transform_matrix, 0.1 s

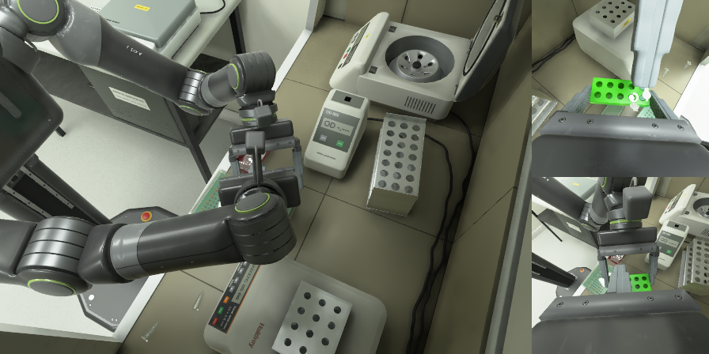R 578 163 247, -43 63 -64, 83 56 0, 0. L 589 177 170, 39 -57 -72, -83 -56 0, 100. Camera 772 -93 782, -28 41 -87, 89 44 -9
right matrix: -0.363 0.826 -0.431 0.578 0.531 0.563 0.634 0.163 0.766 0.001 -0.643 0.247; gripper: 0.000
left matrix: 0.400 -0.830 0.388 0.589 -0.600 -0.558 -0.574 0.177 0.693 -0.003 -0.721 0.170; gripper: 0.100

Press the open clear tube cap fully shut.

right matrix: -0.362 0.826 -0.431 0.577 0.531 0.563 0.633 0.163 0.766 0.001 -0.643 0.247
left matrix: 0.401 -0.830 0.388 0.591 -0.599 -0.558 -0.574 0.176 0.693 -0.002 -0.721 0.169; gripper: 0.090
